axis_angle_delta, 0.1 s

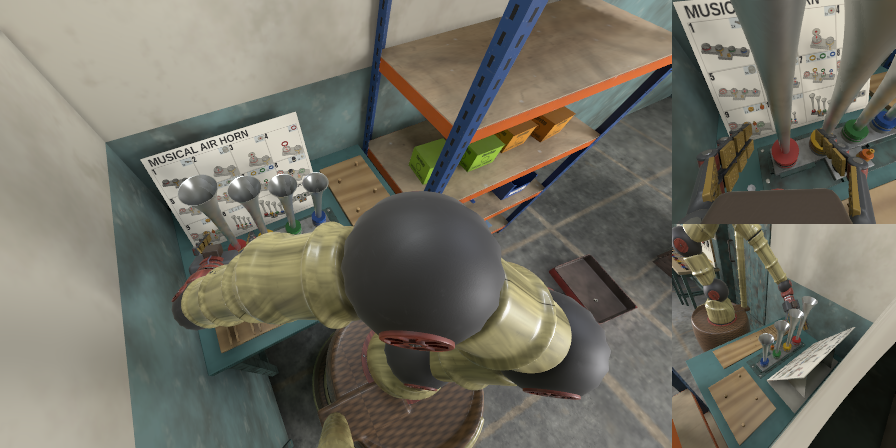R 454 294 131, 77 -15 -62, -20 -98 -1, 98. Camera 36 169 783, 47 -20 -86, -39 -92 0

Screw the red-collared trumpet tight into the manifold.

position: -2.8 0.5 2.4; rotation: 0.14 0.97 0.22 2.4
